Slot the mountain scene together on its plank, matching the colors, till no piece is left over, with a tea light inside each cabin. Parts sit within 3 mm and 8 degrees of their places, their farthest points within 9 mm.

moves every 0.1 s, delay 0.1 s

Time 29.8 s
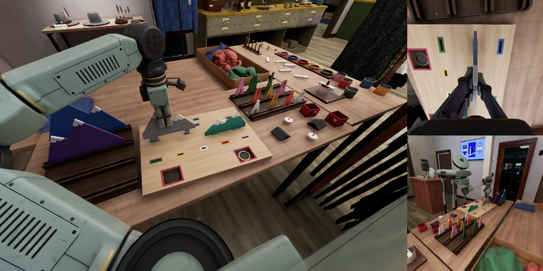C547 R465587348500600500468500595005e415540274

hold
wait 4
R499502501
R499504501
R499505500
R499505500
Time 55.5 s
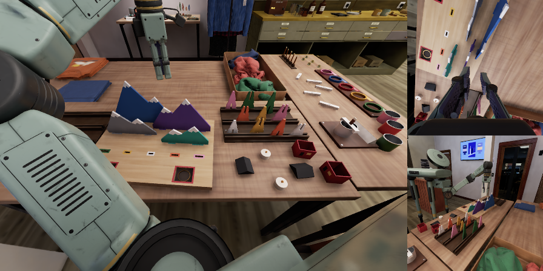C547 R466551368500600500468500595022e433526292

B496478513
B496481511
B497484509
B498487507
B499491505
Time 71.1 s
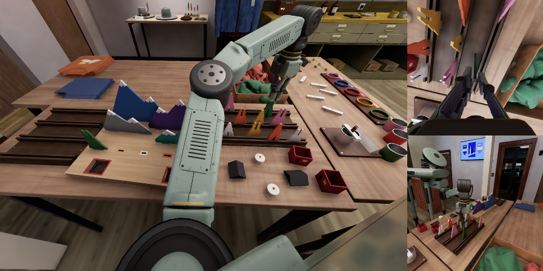C547 R571583384500600499475500597006e503544329

R500501500
hold
hold
hold
R500489500
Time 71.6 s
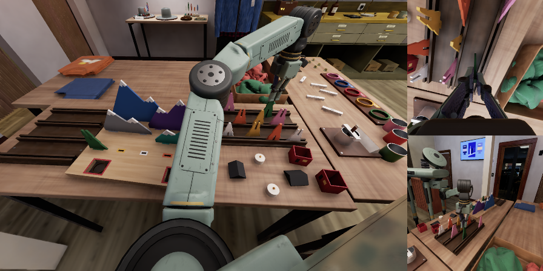C547 R571583384500600499475500597005e503544330

R499477499
R495462495501499500500
R490454491501497500500
R481454484500495500500
R473460478499494500500
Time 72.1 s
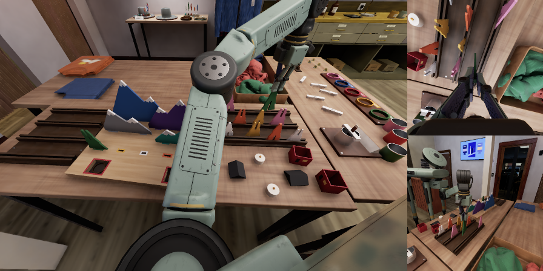C547 R568566382500600500472500596005e502535325

R465469473499493500500
R461476469499491500500
R457483468499490500500
R455487469499490500500
R454491470499490500500
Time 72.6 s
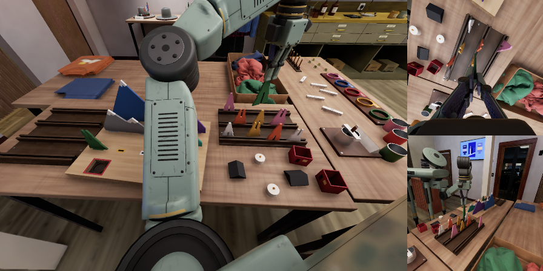C547 R551553368501600501460500592005e482527320

R453493471499490501500e451496481
R451494471499489501500e452499480
R451496473499489500500
R450497475498489500500
R449498477498489500500
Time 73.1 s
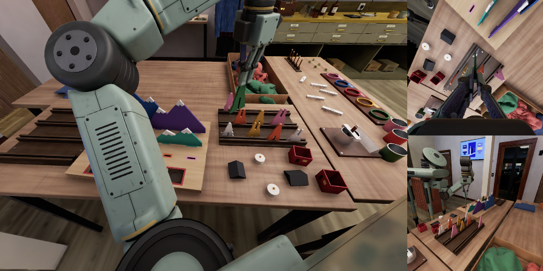C547 R525549352501600501443499582005e455525309

R448498478499489501500
R448498479499489501500
R447498481499489500500
R447499484499489500500
R446499485499489500500
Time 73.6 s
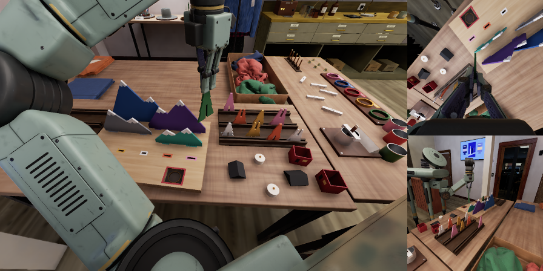C547 R495547340501600501426500567005e430528288

R446499486499489500500e474506462
R445500488500489501500e479501458
R445500490500489501500e484499458
R445500492500490501500e488499461
R444500494499490500500e491498464
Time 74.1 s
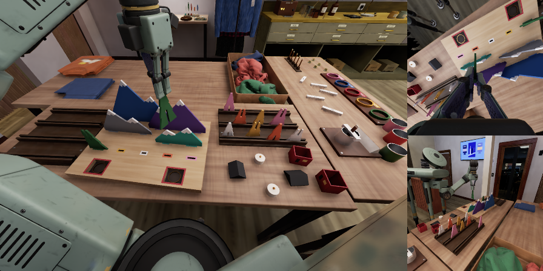C547 R466547334501600500414500551005e419529267

R444500495500489500500e494498469
R446500497500489501500e496499474
R445501499500490501500e497499480
R446502501500490501500e498499485
R445503502500490501500e499501490
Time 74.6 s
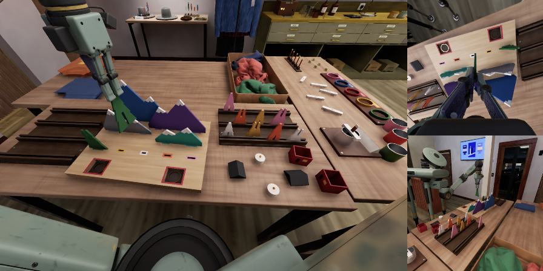C547 R439547332501600500406501535005e417529255

R446504504500490501500e499502496
R446505506500490501500e499502501
R451505506500491501500e499502504
R461508506501493501500
R472511505501495501500
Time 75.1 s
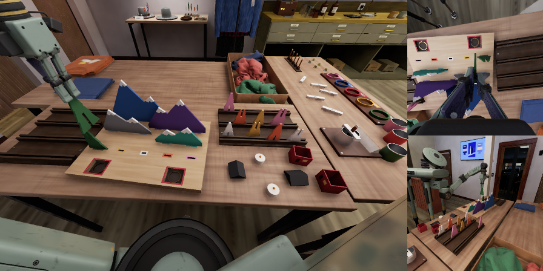C547 R410549333501600499401501517005e416530254

R484511504
R494509502
R499505501
hold
hold
